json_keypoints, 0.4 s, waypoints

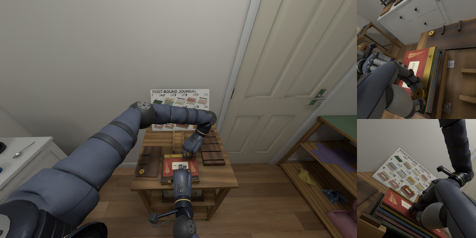R 398 121 77, 68 25 -69, 65 24 72, 0, tips 13 48 121, 22 50 126, 3 52 126, -12 51 122, -28 53 109. L 507 96 87, -1 -1 -100, 86 -50 -1, 16, tips 15 -30 124, 24 -61 125, 7 -62 125, -11 -43 56, -22 -42 51. Base. Camera 131 27 632, 74 25 -63, 32 -95 0
{"right": {"points": [316.6, 90.3, 159.5, 391.7, 118.4, 69.6, 404.6, 123.2, 84.1], "thumb": [12.5, 48.5, 121.2], "index": [21.7, 50.4, 125.6], "middle": [3.3, 52.4, 125.9], "ring": [-12.5, 50.9, 121.6], "little": [-27.5, 52.8, 109.4]}, "left": {"points": [508.9, 97.2, 207.1, 523.0, 86.7, 87.0, 491.5, 105.1, 87.3], "thumb": [14.8, -30.0, 124.1], "index": [23.5, -61.4, 125.0], "middle": [6.6, -61.6, 125.5], "ring": [-10.5, -42.7, 55.6], "little": [-22.1, -41.9, 50.5]}, "base": [0.0, 0.0, 0.000]}

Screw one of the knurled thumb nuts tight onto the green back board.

{"right": {"points": [317.6, 90.3, 157.0, 392.2, 118.0, 66.7, 405.2, 122.8, 81.1], "thumb": [15.8, 48.2, 121.7], "index": [21.1, 46.8, 124.1], "middle": [4.1, 48.7, 124.0], "little": [-27.5, 51.8, 109.4]}, "left": {"points": [508.8, 95.8, 207.1, 516.0, 88.6, 87.1, 499.9, 102.3, 87.1], "thumb": [15.8, -54.6, 115.0], "index": [21.5, -50.3, 121.4], "middle": [5.7, -48.3, 119.6], "ring": [-10.8, -43.0, 55.3], "little": [-21.7, -41.8, 50.5]}}
